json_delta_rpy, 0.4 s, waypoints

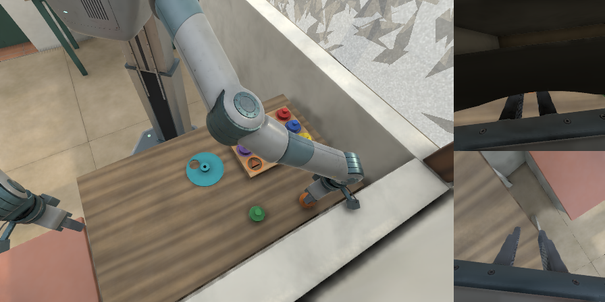R 657 74 99, 0 0 -100, -5 -100 0, 38. L 367 810 39, 0 0 -100, 69 -72 0, 22. Base. Camera 681 547 804, -49 -9 -87, -23 97 3

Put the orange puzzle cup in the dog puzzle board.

{"right": {"position": {"x": 0.1, "y": -0.4, "z": -0.1}}, "left": {"position": {"x": -57.3, "y": -131.7, "z": 51.3}, "rotation": {"roll": 0.0, "pitch": -0.1, "yaw": 0.0}, "grip": 0.14}}
